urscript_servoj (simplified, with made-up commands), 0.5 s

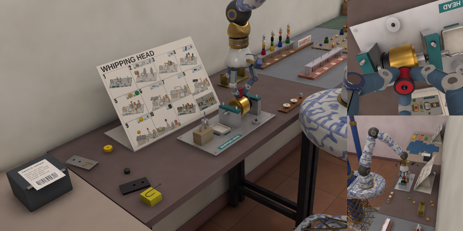R joints -77 25 -56 122 27 47 -40, 387 179 112, 1 -1 -100, 72 69 0, 18, tips 0 -16 145, 13 8 145, -17 9 146. Torso joints 501. Base. Camera -257 1056 581, 66 -60 -45, -70 -71 -9
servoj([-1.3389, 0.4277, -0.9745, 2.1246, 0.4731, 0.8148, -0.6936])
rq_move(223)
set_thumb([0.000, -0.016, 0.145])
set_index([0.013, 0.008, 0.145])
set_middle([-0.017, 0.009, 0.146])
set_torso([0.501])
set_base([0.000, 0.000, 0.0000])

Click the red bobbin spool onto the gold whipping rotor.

servoj([-1.3426, 0.4241, -0.9765, 2.1264, 0.4712, 0.8149, -0.6911])
rq_move(213)
set_thumb([0.000, -0.019, 0.145])
set_index([0.015, 0.009, 0.145])
set_middle([-0.019, 0.011, 0.145])
